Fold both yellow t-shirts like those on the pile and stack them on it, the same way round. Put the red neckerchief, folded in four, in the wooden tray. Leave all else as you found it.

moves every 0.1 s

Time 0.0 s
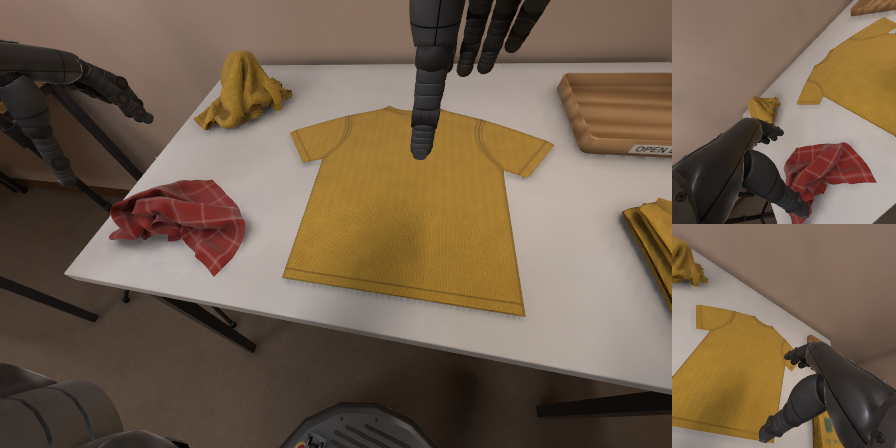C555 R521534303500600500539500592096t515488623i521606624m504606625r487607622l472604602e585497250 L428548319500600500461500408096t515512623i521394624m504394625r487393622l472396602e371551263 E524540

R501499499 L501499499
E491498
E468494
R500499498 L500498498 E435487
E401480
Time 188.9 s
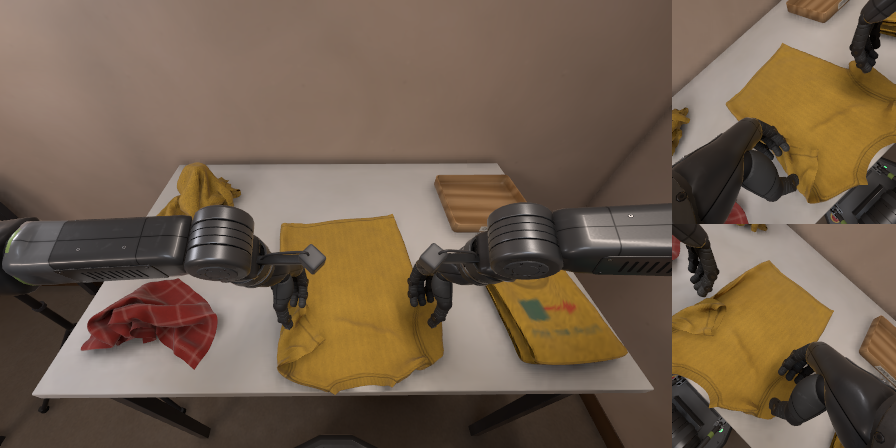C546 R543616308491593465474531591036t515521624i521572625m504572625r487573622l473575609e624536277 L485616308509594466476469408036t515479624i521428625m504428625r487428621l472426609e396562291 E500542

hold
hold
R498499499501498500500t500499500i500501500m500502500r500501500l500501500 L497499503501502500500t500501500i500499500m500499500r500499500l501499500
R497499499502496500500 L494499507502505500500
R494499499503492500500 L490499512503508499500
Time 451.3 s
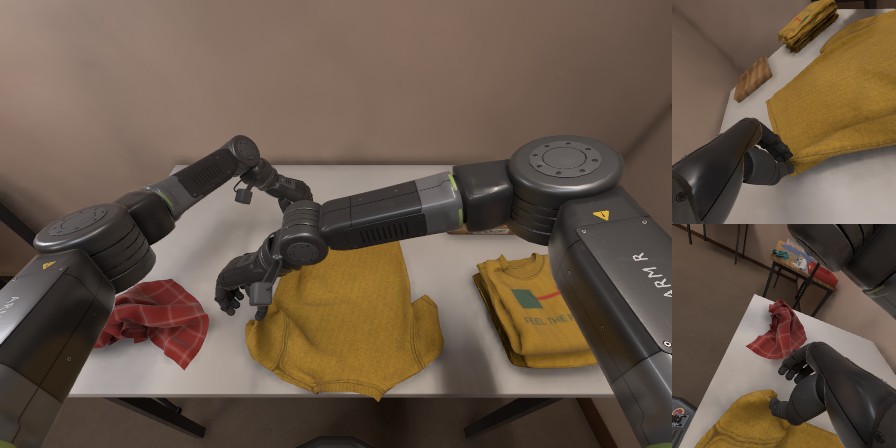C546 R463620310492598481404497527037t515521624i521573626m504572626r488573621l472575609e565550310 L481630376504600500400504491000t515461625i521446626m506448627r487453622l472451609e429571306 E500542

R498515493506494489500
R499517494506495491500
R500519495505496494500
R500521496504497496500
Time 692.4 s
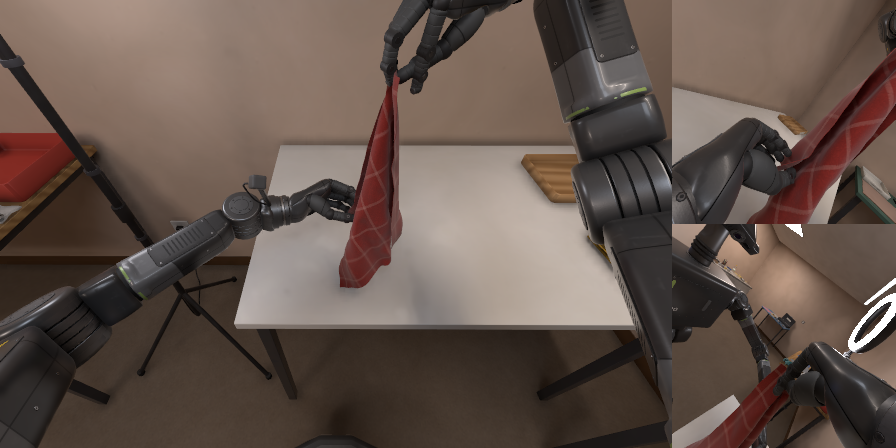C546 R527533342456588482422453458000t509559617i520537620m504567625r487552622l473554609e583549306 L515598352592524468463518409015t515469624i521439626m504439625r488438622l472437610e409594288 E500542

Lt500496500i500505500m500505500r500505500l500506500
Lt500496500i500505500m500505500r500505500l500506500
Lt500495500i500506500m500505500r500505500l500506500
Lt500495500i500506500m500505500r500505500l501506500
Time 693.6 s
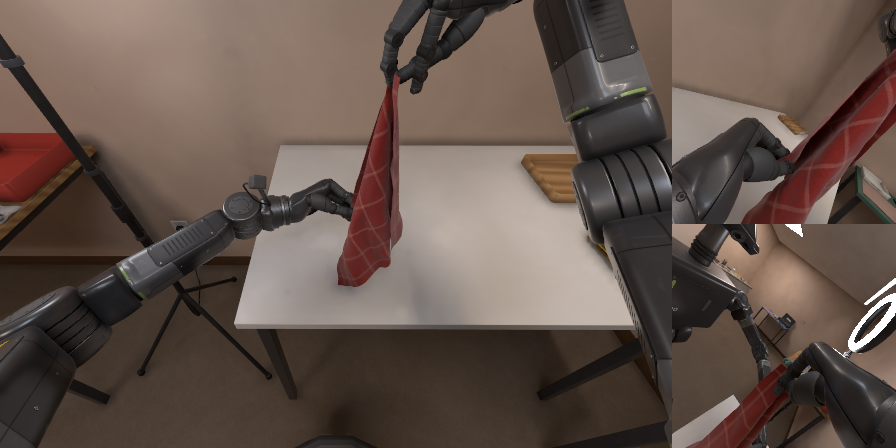C546 R527533342456588482422453458000t509559617i520537620m504567625r487552622l473554609e583549306 L515598352592524468463518409000t515461626i521450625m504452626r488453622l473451609e409594288 E500542

hold
hold
L500499498
L501499498
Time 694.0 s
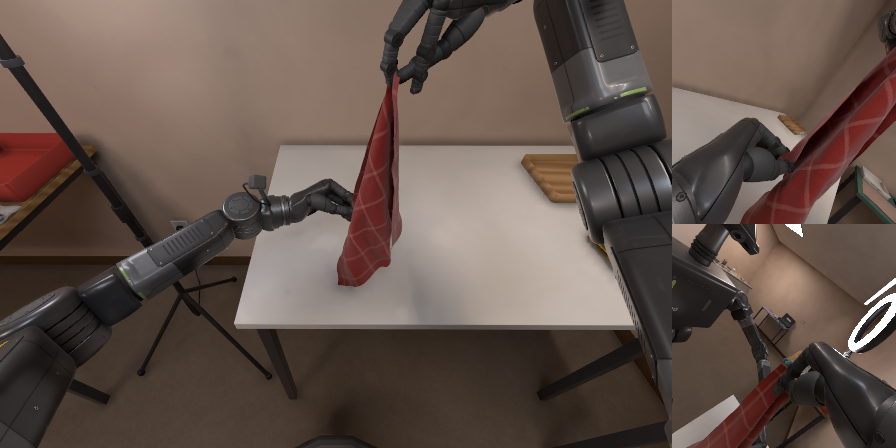C546 R527533342456588482422453458000t509559617i520537620m504567625r487552622l473554609e583549306 L515598352592524468463518409000t515459626i521449626m504452626r488453622l473451609e409594288 E500542

hold
L501499498
hold
L501499498
hold
L501500498
hold
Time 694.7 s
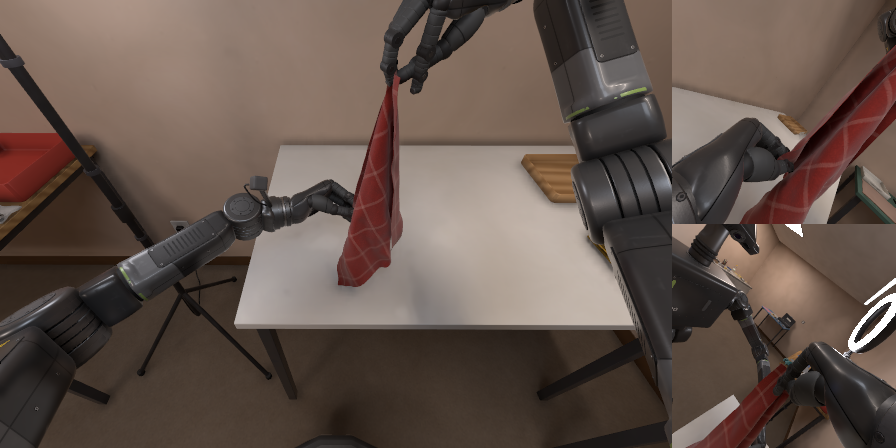C546 R527533342456588482422453458000t509559617i520537620m504567625r487552622l473554609e583549306 L515598352592524468463518409000t515459626i521449626m504452626r488453622l473451609e410594288 E500542

hold
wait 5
L498498500
L495497502
L491496505
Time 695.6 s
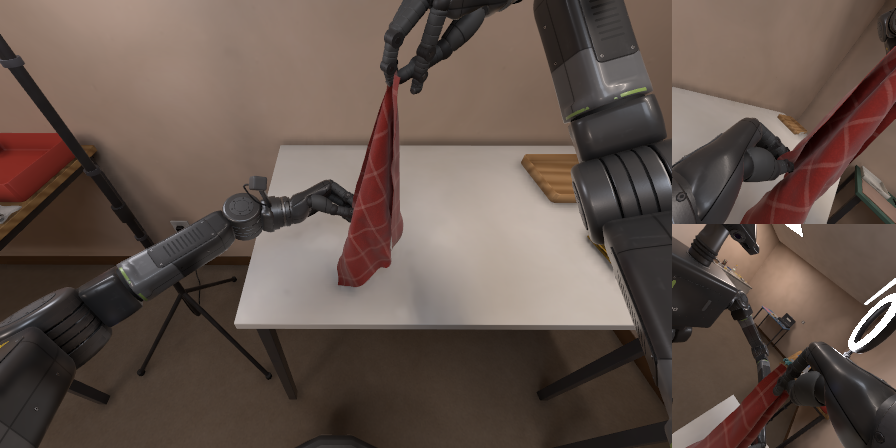C546 R527533342456588482422453458000t509559617i520537620m504567625r487552622l473554609e583549306 L515598352592524468463518409000t515459626i521449626m504452626r488453622l473451609e409594288 E500542

L488495506
L485494507
L483493507e494492501
L483492507501499501500e493490501
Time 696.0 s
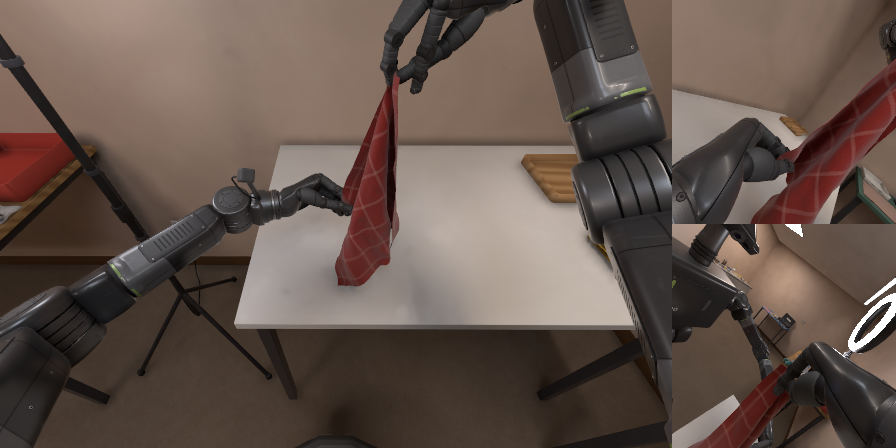C546 R527533342456588482422453458000t509559617i520537620m504567625r487552622l473554609e583549306 L509596355592524468463517409000t515459626i521449626m504452626r488453622l473451609e408592287 E500542

L484491507502499503500e492489501
L484490506502498504500
L484489506503498504500
L484488505503498504500
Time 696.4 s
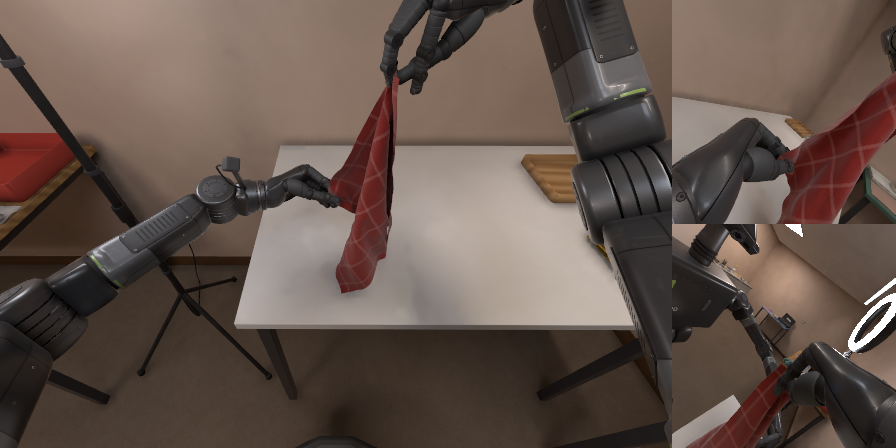C546 R527533342456588482422453458000t509559617i520537620m504567625r487552622l473554609e583549306 L502593358591529471465519408000t515459626i521449626m504452626r488453622l473451609e404588287 E500542

L484488505503498504500
L485489504503498504500
L487490503503498504500
L491491502
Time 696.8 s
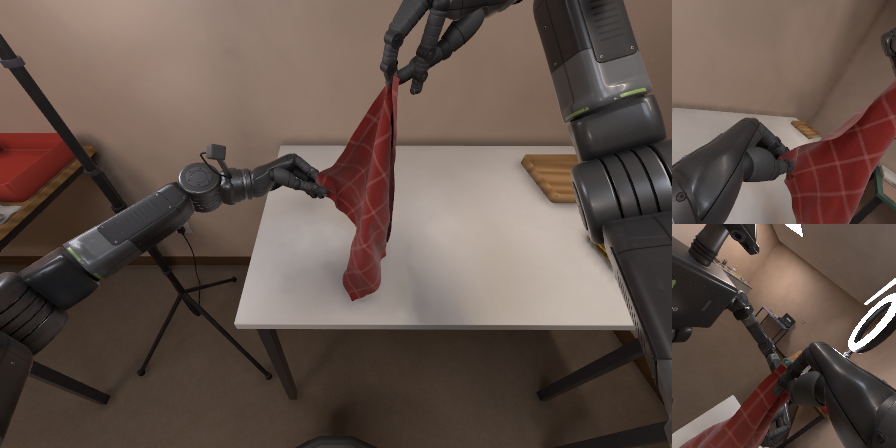C546 R527533342456588482422453458000t509559617i520537620m504567625r487552622l473554609e583549306 L497589360590534474466520408000t515459626i521448626m504452626r488453622l473451609e400583287 E500542

L494493501501499502500
L497496500
hold
hold
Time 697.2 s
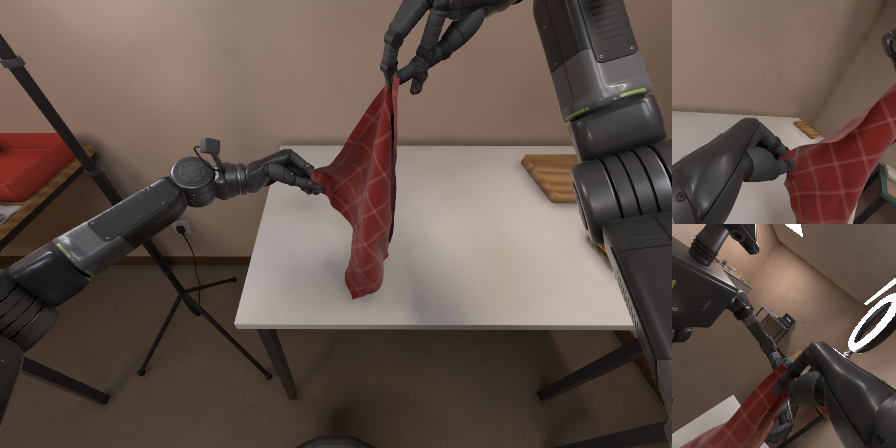C546 R527533342456588482422453458000t509559617i520537620m504567625r487552622l473554609e583549306 L495588361590537476467520408000t515459626i521448626m504452626r488453622l473451609e399582287 E500542

hold
hold
hold
hold
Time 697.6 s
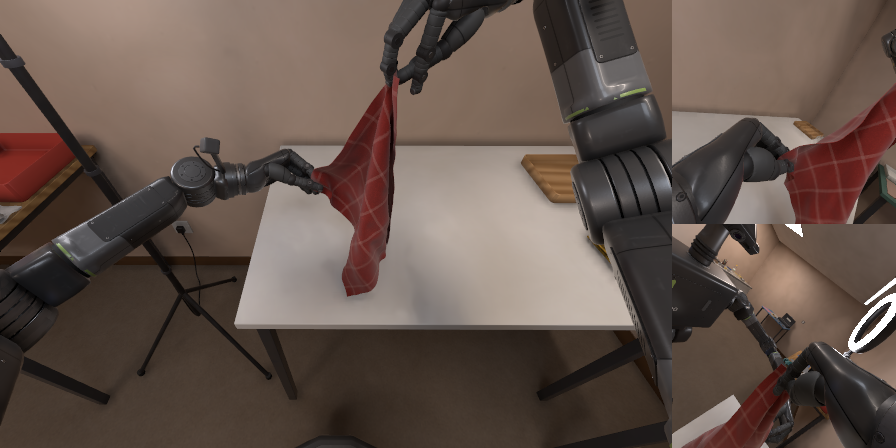C546 R527533342456588482422453458000t509559617i520537620m504567625r487552622l473554609e583549306 L494588361590537476467520408000t515459626i521448626m504452626r488453622l473451609e399582287 E500542

hold
hold
hold
hold
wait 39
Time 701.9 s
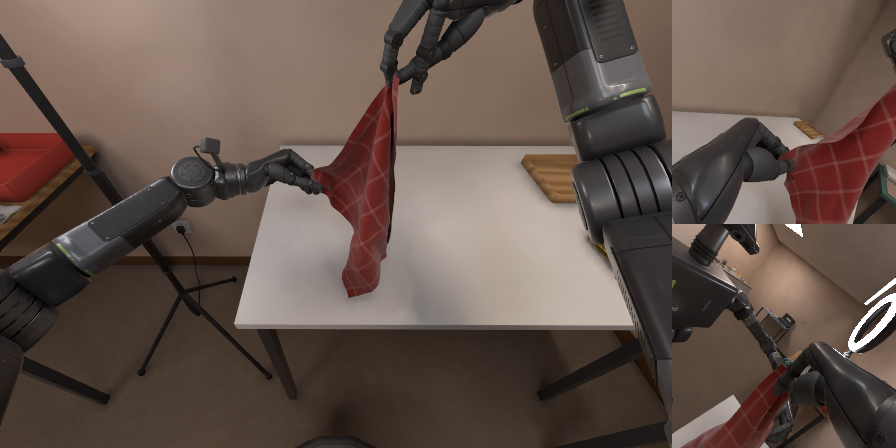C546 R527533342456588482422453458000t509559617i520537620m504567625r487552622l473554609e583549306 L495588361590537476467520408000t515459626i521448626m504452626r488453622l473451609e399582287 E500542

R501499499 L498497499501499501500
R502500499 L495495498
R504501499499501501500 L491491498501498503500
R505502500 L487489498501497504500
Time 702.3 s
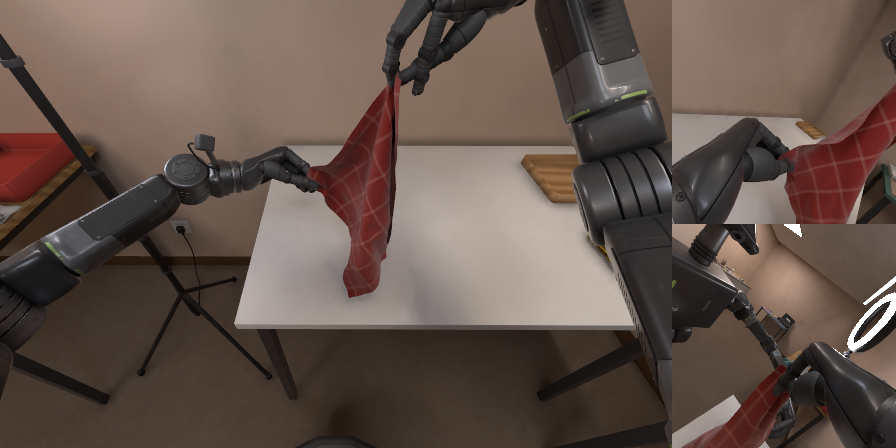C546 R528534342455588482422452460000t509559617i520537620m504567625r487552622l473554609e584549306 L492585361589539478468521407000t515459626i521448626m504452626r488453622l473451609e397580286 E500542

R506503501499501502500 L485486497502496505500
R506503501 L483485497502496505500e484479493
R506504500500501502500 L484484496502496505500
R507503500500501501500 L484482496501495505500
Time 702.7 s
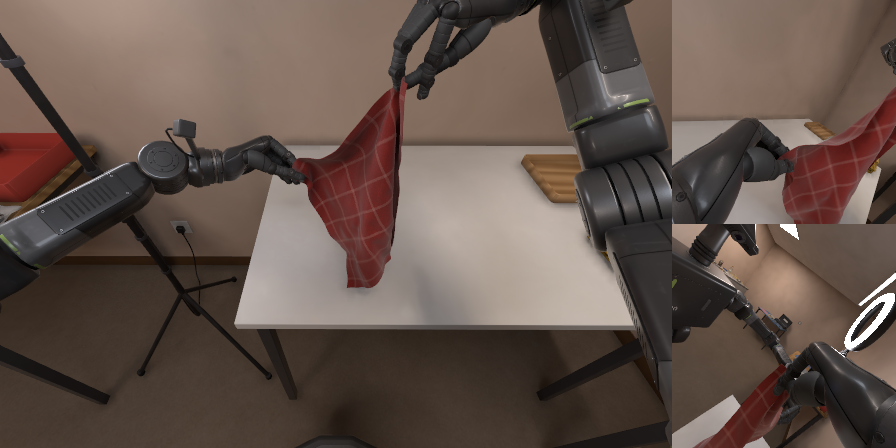C546 R530535343453587482423450461000t509559617i520537620m504567625r487552622l473554609e586551306 L485580360588546484472521406000t515459626i521448626m504452626r488453622l473451609e390572283 E500542

R507504501499502501500 L485483496501495505500
R507504501499501502500 L486482496502496506500
R506505501499501502500 L487482496502496506500
R506504501 L487480495501496506500
